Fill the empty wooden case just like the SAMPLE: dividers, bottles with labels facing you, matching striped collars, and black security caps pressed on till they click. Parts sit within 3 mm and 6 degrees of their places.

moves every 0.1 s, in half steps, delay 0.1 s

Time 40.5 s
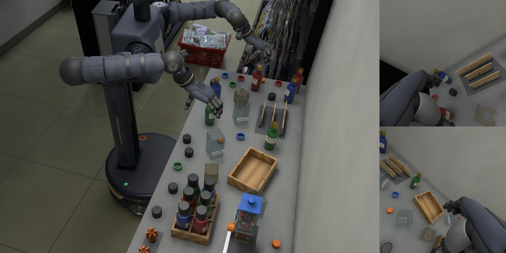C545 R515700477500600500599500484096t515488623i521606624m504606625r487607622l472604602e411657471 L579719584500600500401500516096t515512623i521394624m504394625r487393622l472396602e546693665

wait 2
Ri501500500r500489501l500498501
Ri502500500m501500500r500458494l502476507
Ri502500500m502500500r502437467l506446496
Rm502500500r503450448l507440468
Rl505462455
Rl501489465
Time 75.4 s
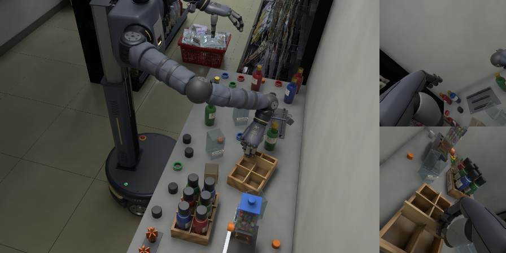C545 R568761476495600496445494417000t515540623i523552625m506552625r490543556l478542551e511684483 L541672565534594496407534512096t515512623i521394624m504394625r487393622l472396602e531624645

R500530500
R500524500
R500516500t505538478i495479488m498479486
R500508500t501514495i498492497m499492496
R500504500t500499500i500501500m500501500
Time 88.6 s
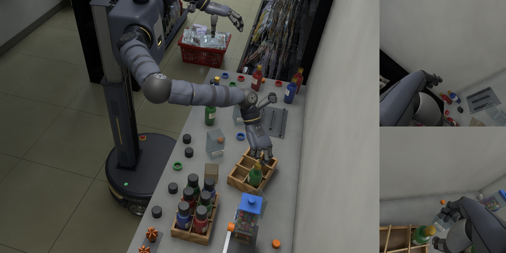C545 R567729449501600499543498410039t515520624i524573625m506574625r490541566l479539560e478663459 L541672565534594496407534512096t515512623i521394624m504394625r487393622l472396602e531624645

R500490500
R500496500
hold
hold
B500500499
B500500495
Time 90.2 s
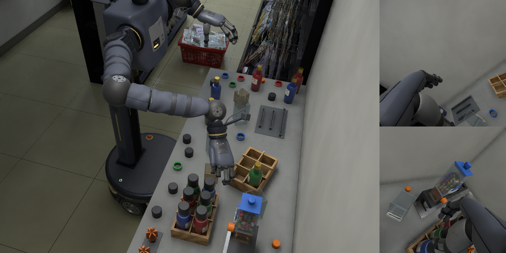C545 R529727423501600499520498402039t515520624i524573625m506574625r490541566l479539560e447663454 L531672542532594488412534534096t515512623i521394624m504394625r487393622l472396602e540623624

B500500436
B500500433
B500500429
R497498500 B500500426
L498498499 B500500423
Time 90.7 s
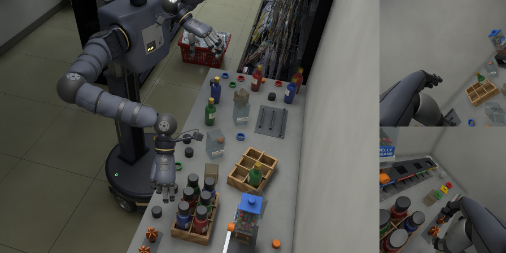C545 R482727405500600498494498400039t515520624i524573625m506574625r490541566l479539560e412663457 L515672520528594480424534555096t515512623i521394624m504394625r487393622l472396602e544623598

B500500421
B500500419
B500500417
B500500416
B500500416
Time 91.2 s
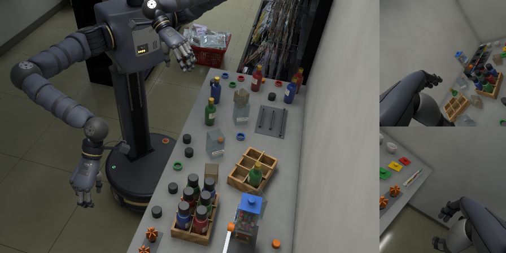C545 R422727401500600498464499407039t515520624i524573625m506574625r490541566l479539560e371663472 L488672500520594473444534576096t515512623i521394624m504394625r487393622l472396602e540623566

B500500416
B500500416
B500500417
B500500418
B500500420
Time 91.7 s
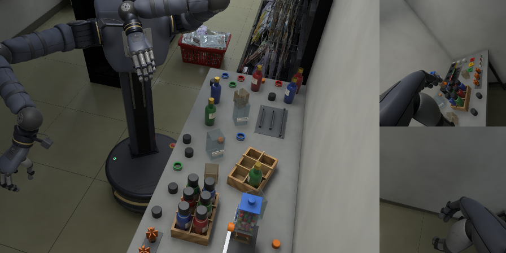C545 R362727417499600499436499423039t515520624i524573625m506574625r490541566l479539560e336663500 L456672489511594468471534590096t515512623i521394624m504394625r487393622l472396602e526623535

B500500422
B500500425
B500500427
B500500431
L502500501 B500500435
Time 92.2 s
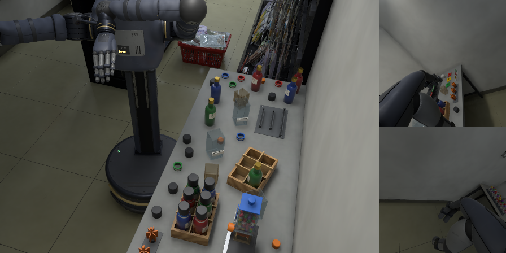C545 R314727447499600499417499445039t515520624i524573625m506574625r490541566l479539560e313663534 L425672489501594466498534594096t515512623i521394624m504394625r487393622l472396602e505623513

B500500439
R503500500 B500500443
B500500447
B500500452
R501498498 L503500500 B500500458
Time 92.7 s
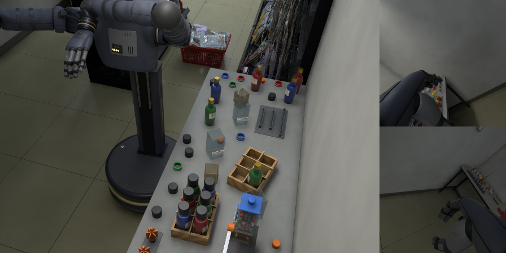C545 R285727478499600499406499465039t515520624i524573625m506574625r490541566l479539560e303663565 L402672495493594467519534592096t515512623i521394624m504394625r487393622l472396602e484623500

B500500464
B500500469
B500500474
R501500498 B500500480
B500500486
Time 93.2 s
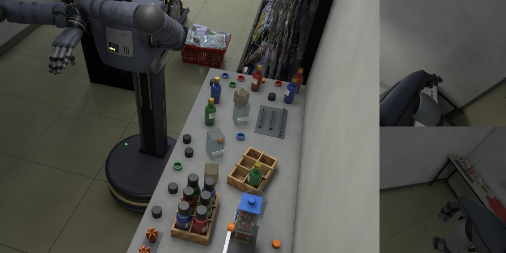C545 R272727498499600499403498477039t515520624i524573625m506574625r490541566l479539560e300663584 L390672500489594468531534589096t515512623i521394624m504394625r487393622l472396602e471623494

R502500497 L503500500 B500500492
B502500498
B510500500
B523500501
B536500501
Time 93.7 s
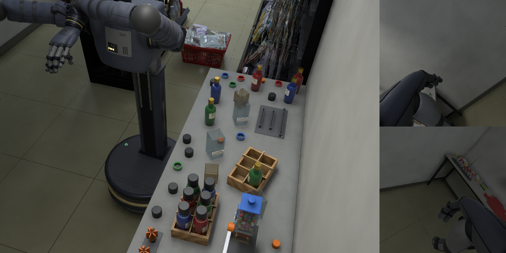C545 R269726500498600499402498479039t515520624i524573625m506574625r490541566l479539560e299663585 L388671500488594468532534588096t515512623i521394624m504394625r487393622l472396602e468623492

B547500501
B555500500
B560500500
B561500500
B559500500
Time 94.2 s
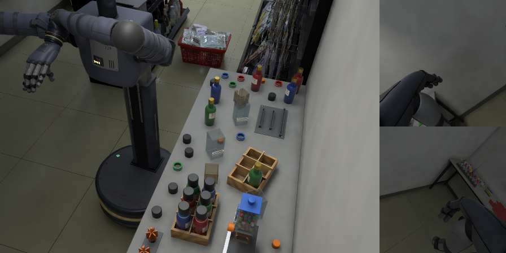C545 R258727472499600499402498479039t515520624i524573625m506574625r490541566l479539560e289663561 L377672472489594468532534588096t515512623i521394624m504394625r487393622l472396602e458623468

B554500500
B546500500
B536500500
B523500500
R504494508 B510500501
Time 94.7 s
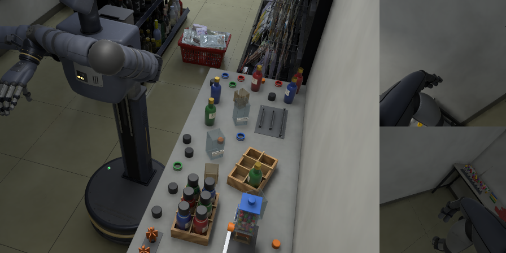C545 R248727447499600500402499479039t515520624i524573625m506574625r490541566l479539560e279663535 L367672447489594469532533589096t515512623i521394624m504394625r487393622l472396602e448624442

B501500504
B499500509
B500500517
B500500524
R501502491 L501502491 B500500531
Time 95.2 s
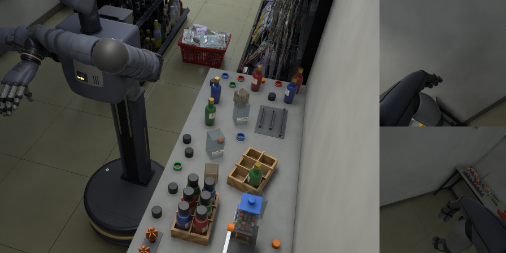C545 R252726442499600499403498475039t515520624i524573625m506574625r490541566l479539560e278663529 L371672446490594467529534589096t515512623i521394624m504394625r487393622l472396602e450623440

B500500538
B500500545
B500500550
R501500498500498500500 B500500555
B500500560
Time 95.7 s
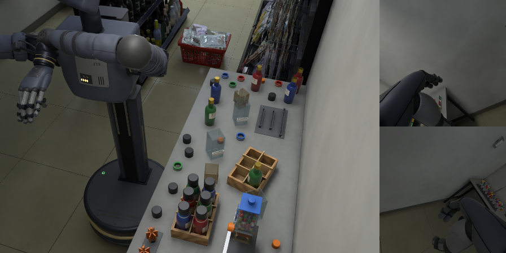C545 R271726415499600499409498459039t515520624i524573625m506574625r490541566l479539560e282663508 L387672439495594466514534593096t515512623i521394624m504394625r487393622l472396602e465623447

B500500565
L503500500 B500500570
R504498501 B500500573
B500500576
B500500579
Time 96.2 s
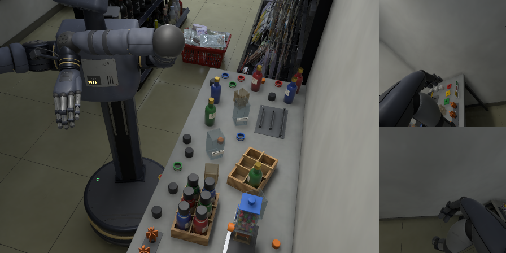C545 R309727380499600499423499436039t515520624i524573625m506574625r490541566l479539560e294663474 L415672434504594466489534593096t515512623i521394624m504394625r487393622l472396602e487624461

B500500581
B500500582
B500500582
B500500582
B500500582
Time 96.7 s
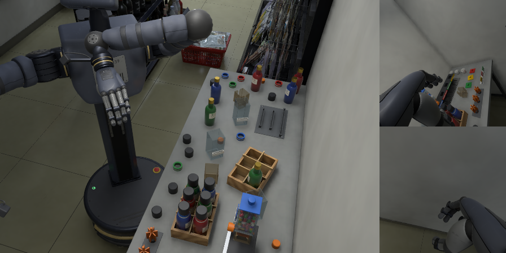C545 R363727354500600499446499416039t515520624i524573625m506574625r490541566l479539560e321663439 L447672438514594469461534586096t515512623i521394624m504394625r487393622l472396602e508624487

B500500581
B500500579
B500500576
B500500572
B500500569
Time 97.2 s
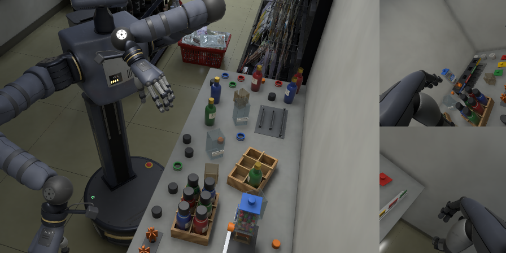C545 R422727347500600499474499403039t515520624i524573625m506574625r490541566l479539560e356663415 L477672452523594475437534570096t515512623i521394624m504394625r487393622l472396602e520624516

B500500565
B500500560
R497500500 B500500554
B500500548
B500500543
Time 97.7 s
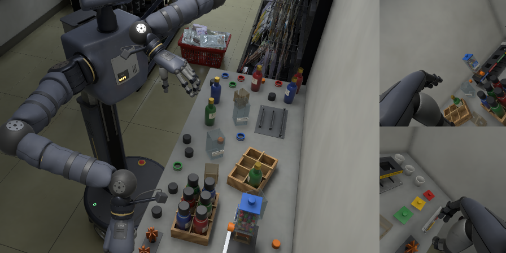C545 R466727353500600499497499400039t515520624i524573625m506574625r490541566l479539560e388663403 L495672468528594481422534553096t515512623i521394624m504394625r487393622l472396602e523624542

B500500537
R498498499 B500500530
L498500499 B500500522
B500500515
R496500499 L497500498 B500500508
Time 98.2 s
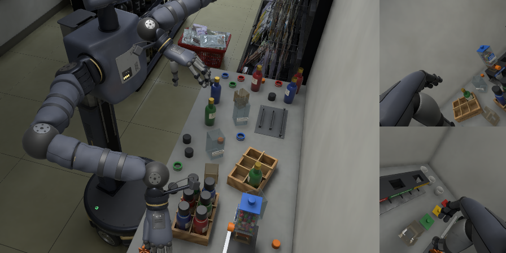C545 R488726360500600499509498400039t515520624i524573625m506574625r490541566l479539560e406663401 L503672478530594484417534544096t515512623i521394624m504394625r487393622l472396602e521624555

hold
hold
hold
R500500500500502500500
hold
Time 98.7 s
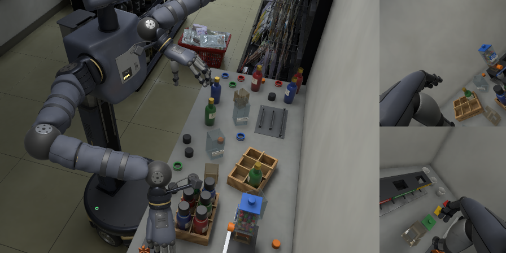C545 R489727360501600499510499401039t515520624i524573625m506574625r490541566l479539560e407663400 L503672478530594485416534543096t515512623i521394624m504394625r487393622l472396602e521624556

R500500500500500500500
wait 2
R510500517500496500500 L517500510
R523500537500490500500t500499500i500501500m500501500 L539500521500500503500
R543498566500480500500 L570500539502500504500
R557498591499472502500e528490503 L595498557504500505500
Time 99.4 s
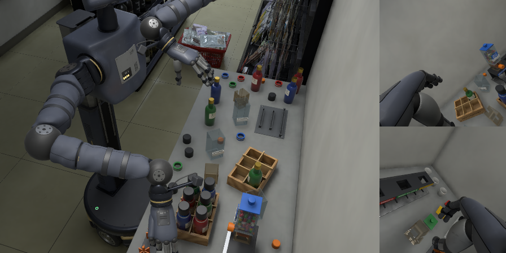C545 R491727364501600499513499401039t515520624i524573625m506574625r490541566l479539560e408663400 L507672480530594485416533543096t515512623i521394624m504394625r487393622l472396602e523625560

R564498606499468502500e536488504 L604500568502502507500
R562498612500466500500e538488506 L603500576502502507500
R556500613501466498500e544492507 L599502582505502506500
R555500612500466500500e547488510 L591502586505502506500
R551502614500466500500e549490511 L584502591504500508500
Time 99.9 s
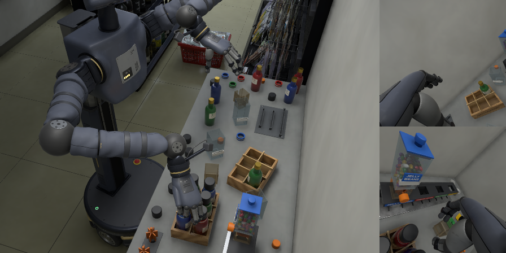C545 R507727392501600498542498409040t515519624i524574625m507574625r490541566l479539560e418660402 L534672499524596488415526545096t515512623i521394624m504394625r487393622l472396602e533636591

R548502617502466501500e552492513 L578504599504500508500
R545502617502466501500e557496517 L570506608504500508500
R543502618500466500500e557494520 L559508613504502508500
R537502619501466498500e559494524 L547508616505502506500
R534502619501466498500e560496526 L534508619505500506500
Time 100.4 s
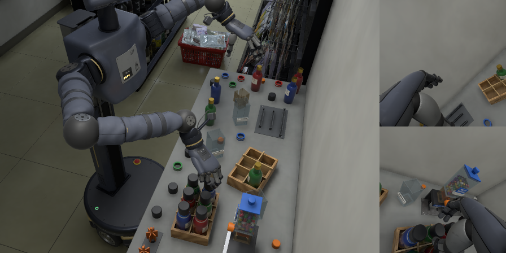C545 R521727424500600498569498428040t515519624i524574625m507574625r490541566l479539560e433658406 L555674527516598492414518547096t515512623i521394624m504394625r487393622l472396602e528650622

R530502621500464500500e560496529 L522512623504500508500
R526504623502464501500e561494535 L512514623504502508500
R523504624502466501500e562498538 L501514614505502506500
R522504623500466500500e563498543 L493514604505500506500
R517504622500466500500e562498548 L489514586504500505500
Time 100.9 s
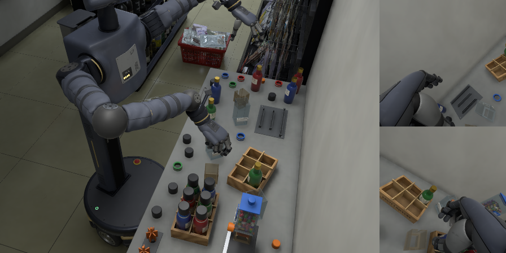C545 R529728458501600499589499454040t515519624i524574625m507574625r490541566l479539560e451657415 L560677560509599495413510549096t515512623i521394624m504394625r487393622l472396602e512665645

R512504623502466501500e557504547 L486512574504500505500
R509506623502466501500e557506551 L482514576504500505500
R506508624501466498500e556508559 L476518584504502505500
R502506626501466498500e552506561 L470524595504502505500
R498508625500466500500e550508564 L466528597502500507500
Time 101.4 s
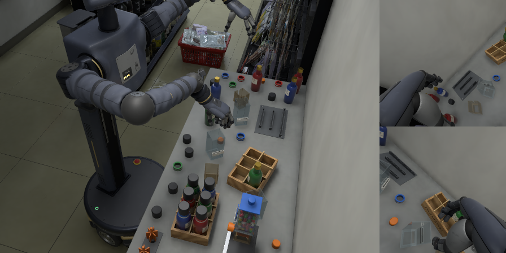C545 R532730493501600499599499486040t515519624i524574625m507574625r490541566l479539560e467657430 L555682584504600498413504550096t515512623i521394624m504394625r487393622l472396602e497677655

R495510625500466500500e548510570 L468530581
R492510623502466501500e544514572 L475530558502500504500
R489512616502468501500e539532566 L485526534
R489514606501472498500e535562558 L494522515
R489516589501476498500e525578541 L498512503
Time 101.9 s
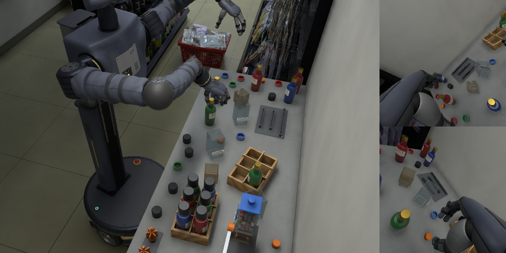C545 R531733527500600499598500518040t515519624i524574625m507575625r490541566l479539560e480662449 L548690603500600499413501550096t515512623i521394624m504394625r487393622l472396602e481689659

R490516567502482501500e516572532 L498502499
R492514541502488501500e508556523 L498500499
R495512524501494498500e503536512
R497506510e501518506
hold
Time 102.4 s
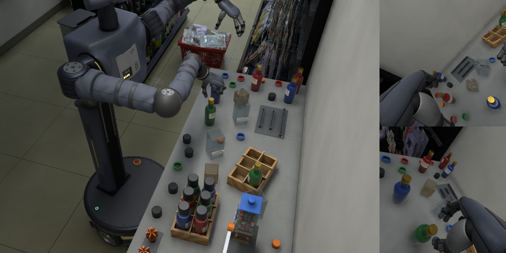C545 R529736544500600500595500533040t515519624i524574625m507575625r490541566l479539560e485678458 L548691604500600500413500550096t515512623i521394624m504394625r487393622l472396602e479690660

R501500498500500500500
hold
R498500499500498500500
R500498500500488500500e495516489
R500498500500474500500e491532481
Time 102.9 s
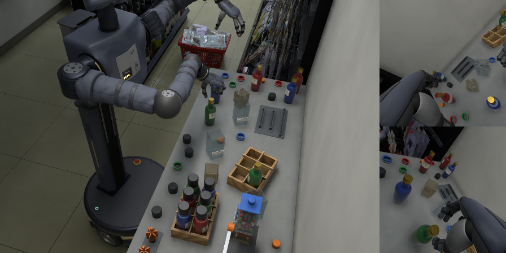C545 R529737544500600500594500533040t515519624i524574625m507575625r490541566l479539560e485679458 L547691604500600500413500550096t515512623i521394624m504394625r487393622l472396602e479690660

R498498499500454500500e486544472
R500498497500438500500
R501500498500432500500
R500498500500432500500
R500498500500436500500
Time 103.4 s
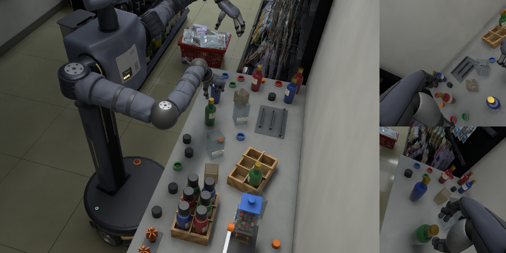C545 R529737544500600500570500572040t515519624i524574625m507575625r490541566l479539560e482685452 L547691604500600500413500550096t515512623i521394624m504394625r487393622l472396602e479690660

R500500500500436500500
R500500500500434500500e504514518
R500500500500432500500
R500500500500432500500
R497502500500432500500
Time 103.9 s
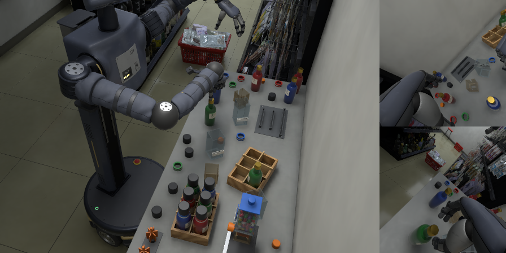C545 R529736544500600499515501599040t515519624i524574625m507575625r490541566l479539560e483688455 L547691604500600500413500550096t515512623i521394624m504394625r487393622l472396602e479690660

R499502502500442500500
R500500500500456500500
R498500499500468500500e509490529
R498502499500480500500
R501500498500490500500
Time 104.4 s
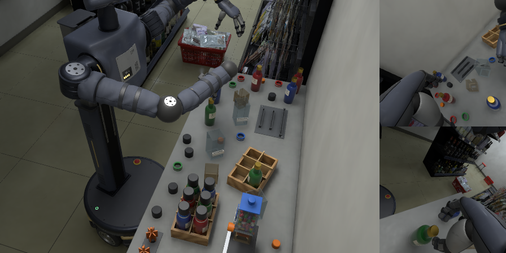C545 R528737544500600500467500594040t515519624i524574625m507575625r490541566l479539560e485690466 L548691604500600500413500550096t515512623i521394624m504394625r487393622l472396602e479690660

R500500500
hold
hold
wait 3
R500500497
hold
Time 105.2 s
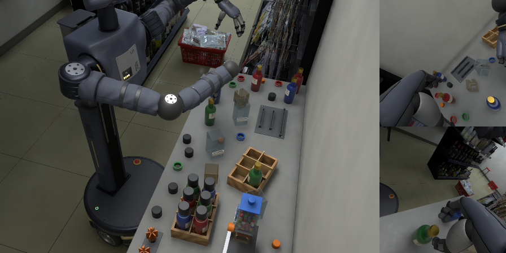C545 R529737544499600500463500593040t515519624i524574625m507575625r490541566l479539560e486690468 L547691604500600500413500550096t515512623i521394624m504394625r487393622l472396602e479690660

hold
hold
R500518500500504500500e500502497
R500534500500508500500t500504500i500497500m500496500
R500542500501512498500t500505500i500496500m500495500
R500542500501512498500t500505500i500496500m500495500
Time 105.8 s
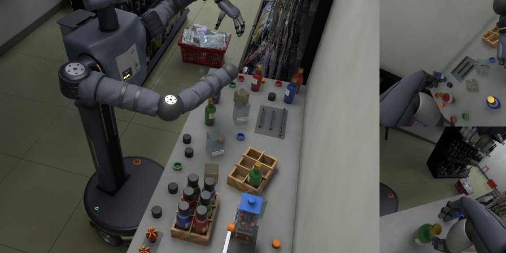C545 R529741544499600500466500594039t515520624i524574625m506574625r490541566l479539560e485691467 L547691604500600500413500550096t515512623i521394624m504394625r487393622l472396602e479690660

R501532498500508500500t500504500i500496500m500495500
R500520500t500504500i500496500m500495500
Rt500504500i500496500m500495500
R500502500t500504500i500496500m500495500
Rt500501500i500496500m500495500
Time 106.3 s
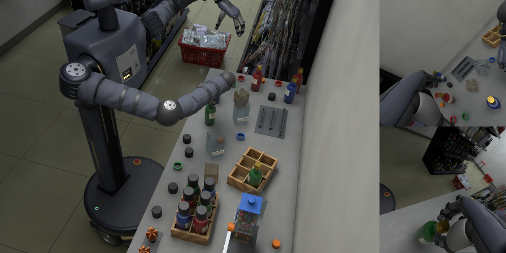C545 R529748544500600500471500596024t515527624i524567625m506565625r490541566l479539560e484695466 L548691604500600500413500550096t515512623i521394624m504394625r487393622l472396602e479690660

Rt500499500i500496500m500499500
Ri500495500
Rt500505499i500499500m500497499
Rt501514497i499497499m499493498r500500498l500500498
Rt502519495i498494498m499491497r500500497l501500497
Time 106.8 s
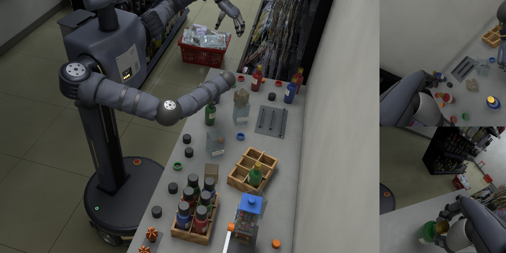C545 R529748544500600500471500596022t515527625i524563626m507563626r490541566l479539560e484695466 L547691604500600500413500550096t515512623i521394624m504394625r487393622l472396602e479690660

Rt501516495m499491496
Rt501516495i499492497m500490496r500500497l501500497
R500498500i499491497r500500497
R500488500r500500497l500500497
R500470497r500500497
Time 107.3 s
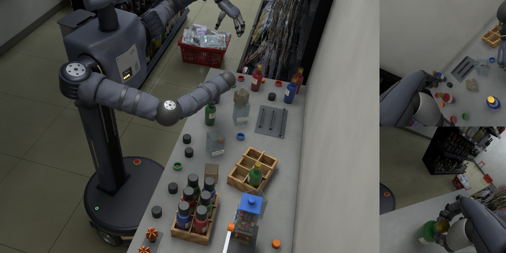C545 R529748544500600500471500596019t515529624i524563625m506562626r490540562l480539556e484695466 L547691604500600500413500550096t515512623i521394624m504394625r487393622l472396602e479690660

R502442494500506500500t501518494m500489495l500500498
R505418486500518500500t501520494i499490497m499488495r500501497l500501498e504454471
R515402466500538500500t502523492i498489496m499487494e497438446
R525396446500560500500e483430421
R531406431500578500500r499501499l500501499
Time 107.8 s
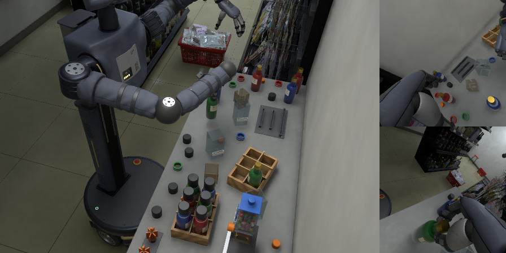C545 R531732540500600500486500599018t515529624i524562625m506562626r491541558l479540552e484686459 L548691604500600499413500550096t515512623i521394624m504394625r487393622l472396602e479690660

R534422423500586500500r499501499
R535438422500590500500
R534452423500592500500e463428443
R536460424500592500500t501522493m500488495r500501499l500501499e467428461
R536466424500590500500e475434479
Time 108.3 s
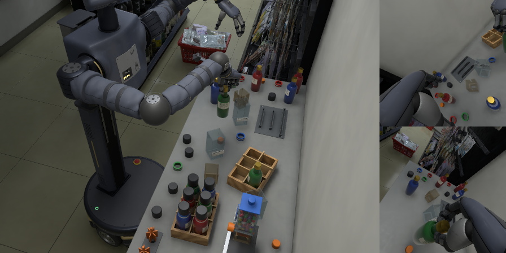C545 R540712519500600499562500578018t515529624i523563625m506562625r490542557l478541551e476667439 L548691604500600500413500550096t515512623i521394624m504394625r487393622l472396602e479690660

R537474423500590500500e483446493
R537480423501592498500e489454502
R537486423501592498500e498462513
R538492421500592500500e508474523
R537496423500592500500e515480533
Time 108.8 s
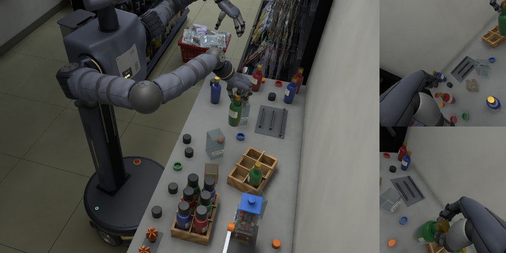C545 R550706498501600500600499503018t515529624i523562625m506562626r490543556l478542551e471653437 L548691604500600500413500550096t515512623i521394624m504394625r487393622l472396602e479690660

R537498423500590500500e520488540
R534498426499586502500e526498546
R531498431499582502500e529504551
R527500443500570500500e527514547
R519500457500554500500e526528536
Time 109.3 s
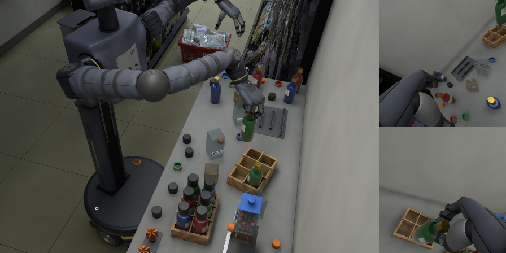C545 R560705477501600500570500429018t515529624i523562625m506562626r490543556l478542551e477651447 L548691604500600500413500550096t515512623i521394624m504394625r487393622l472396602e479690660

R511500471500536500500e519530524
R506500482500522500500e513520517
R501500491499510502500
hold
hold
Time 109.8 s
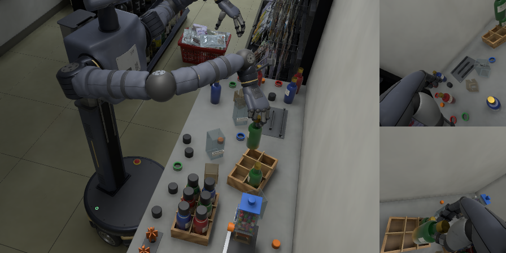C545 R564706469500600500544500410018t515529624i523562625m506562626r490543556l478542551e481656453 L548691604500600500413500550096t515512623i521394624m504394625r487393622l472396602e479690660

hold
R500512500500502500500e501514498
R500532500e505538494
R499564502500502503500e508556496
R498590499500504503500e508568499
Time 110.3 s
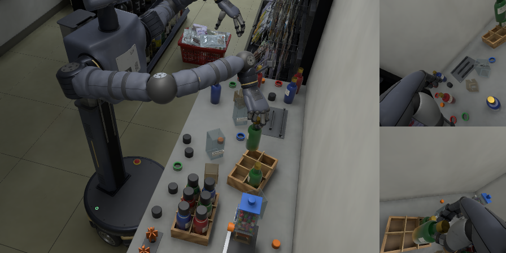C545 R564709470500600500544500410018t515529624i523562625m506562626r490543556l478542551e482660453 L547691604500600500413500550096t515512623i521394624m504394625r487393622l472396602e479690660

R500598500
R500594500e503570500 Le500502500
R497582500
R497570500
R499554502
